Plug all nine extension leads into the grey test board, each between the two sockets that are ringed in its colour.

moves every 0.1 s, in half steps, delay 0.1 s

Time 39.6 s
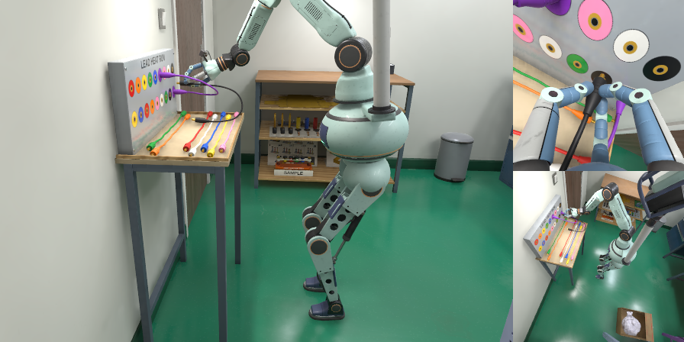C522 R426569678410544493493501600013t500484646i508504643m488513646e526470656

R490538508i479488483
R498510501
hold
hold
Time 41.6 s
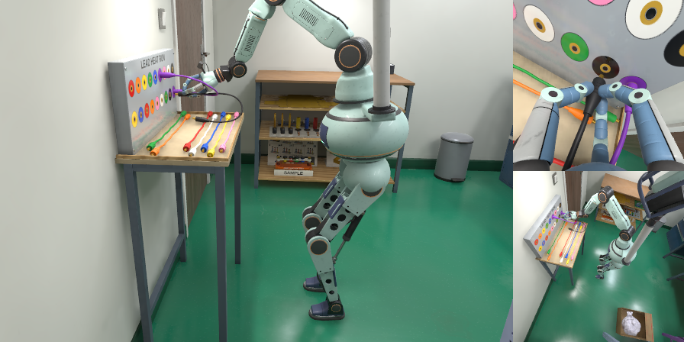C522 R424578680410543494493500600012t500484646i508504643m488513645e521477659

R487500501501502502500
R476500499500502504500
R476500499t500525485i482490486m524476478
R486498502t500519489i488494492m518479485
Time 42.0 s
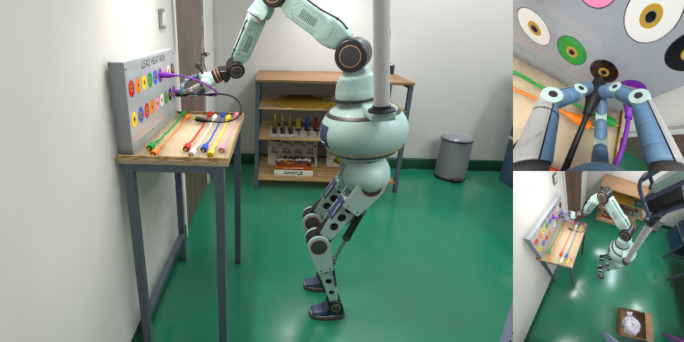C522 R421578680409542494494500600012t500484646i507504642m488512646e520479659

R490500502
R490504502
R490506502m518479485
R489502500
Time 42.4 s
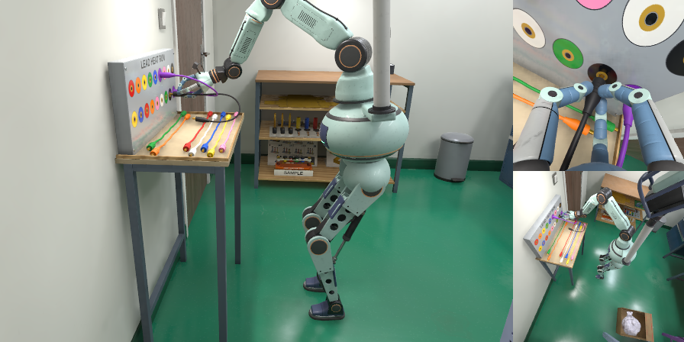C522 R418579680409542494494500600012t500483647i508503642m488512646e518481659

R489498500
R489498500t499522489m520479484
R489500500t499524487i485492490m522477481
Rt499526485i482491487m525476478
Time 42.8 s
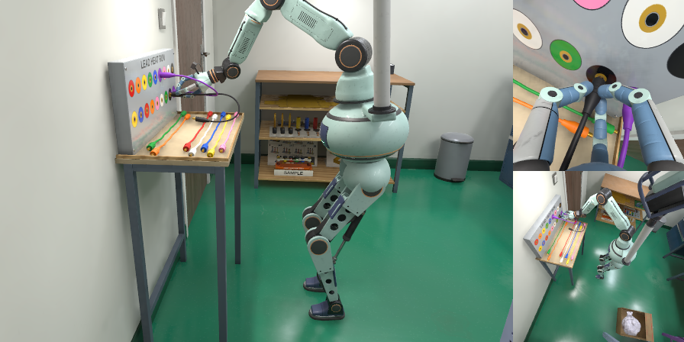C522 R417579681409542495494500600012t500483647i507503642m488511646e518481659

Rt499528483i481490486m526475476
Rt499528483
Rt499528483
R488500498
R482502499
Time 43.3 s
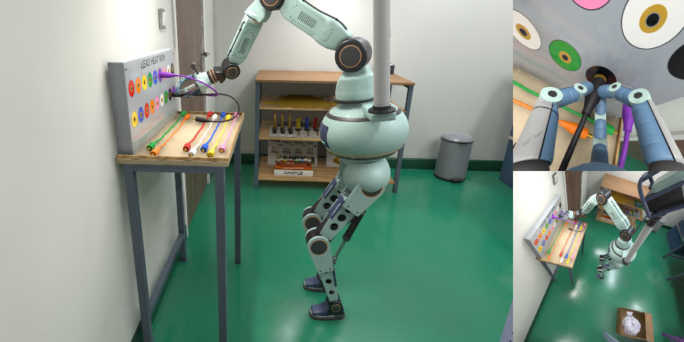C522 R416579681409542495494500600012t500483646i507503642m488511646e518482659

R478502498
R474504500t499527484i483490487
R476504499
R478502498i480489484m529480477
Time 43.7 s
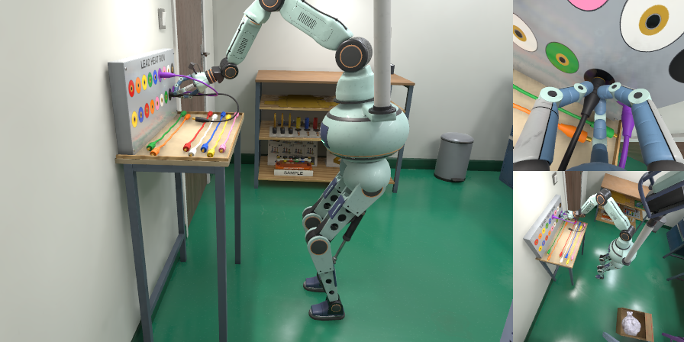C522 R414579681409542495494501600011t500483646i506503641m487511646e517483659

hold
R478504498
hold
hold
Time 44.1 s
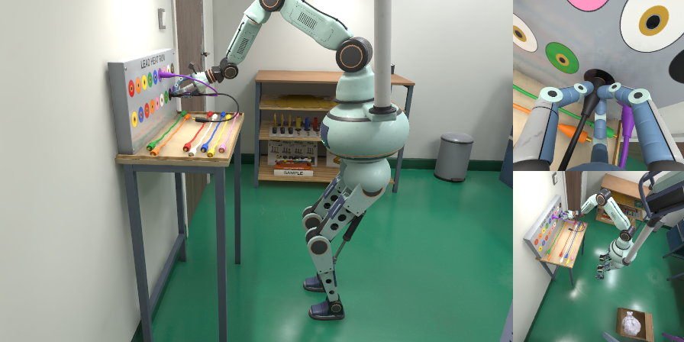C522 R414579681409542495494501600011t500483646i506503641m487511646e517483659

hold
hold
hold
R489502500t500522488i484491488m524483483
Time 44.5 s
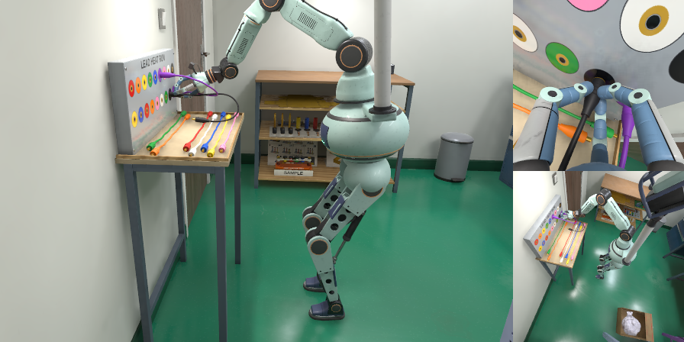C522 R414579681409542495494501600011t500483646i506503641m487511646e517483659

R500500500t500509496i493496496m510493495
R500500500t500499500i501500500m499500500
R499496503t500497500i502501500m497501500
R510476515t500495500i504502500m496502500
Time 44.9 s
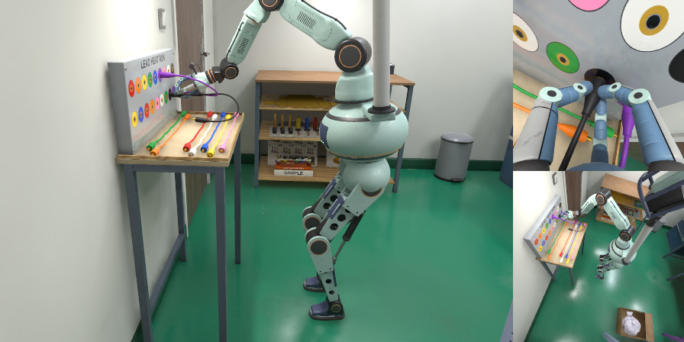C522 R415579681409542494494500600014t500482647i507504642m486513646e517482659

R523454530t500492500i511507503m492502500
R527446524i512507504
R523448508t500496500i511507504m495500501
R523450488502502499500i507504502
